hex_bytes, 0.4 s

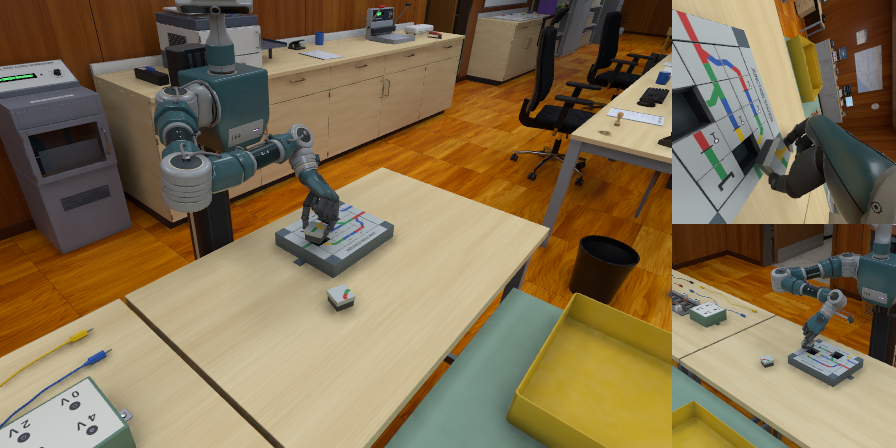R -27 573 907, -20 87 -46, 91 0 -41, 27, tips 15 17 124, 15 74 126, 7 45 63, -10 43 56, -22 42 51. Base. Camera 1515, 2 53 85, 100 -4 0

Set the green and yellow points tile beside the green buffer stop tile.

8F87B97C49787FDA80DFB800800800800800800800800800800800800800800800800800800
